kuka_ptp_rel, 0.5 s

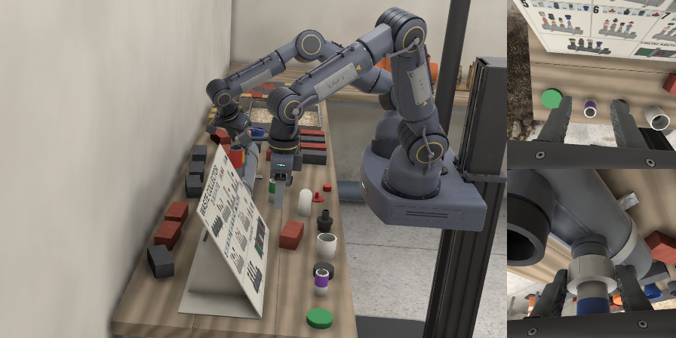R joints -12 67 0 54 -40 92 -31, 563 -183 154, -30 -47 -83, 84 -54 0, 52. L joints 12 20 -22 89 -11 62 -28, 422 460 252, 0 0 -100, 0 -100 0, 43. Torso joints 563. Base. Camera 415 1753 859, 5 -92 -38, -100 -7 5

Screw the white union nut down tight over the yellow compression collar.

R: PTP_REL {A1 7.47, A2 5.81, A3 -0.57, A4 -17.83, A5 18.25, A6 13.17, A7 29.03}
R: GRIP(41.7)
L: PTP_REL {A1 0.02, A2 -0.14, A3 -0.01, A4 0.13, A5 -0.01, A6 -0.05, A7 -0.05}
